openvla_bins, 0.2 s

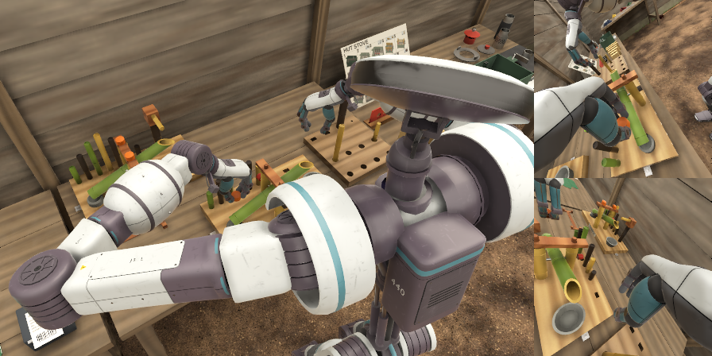R 168 -176 1413, -1 64 77, -95 -25 20, 35, tips 22 30 153, 30 86 154, 6 86 154. L -94 52 1263, -1 66 75, -79 46 -41, 19, tips 21 -37 153, 30 -76 155, 6 -78 154. Base. Camera 1985, 1 -65 -76

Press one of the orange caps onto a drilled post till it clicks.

163 115 140 126 121 118 77 128 128 128 128 128 128 128 128 128 160 110 122 128 131 133 10 128 128 128 128 128 128 128 128 128 128 128 128
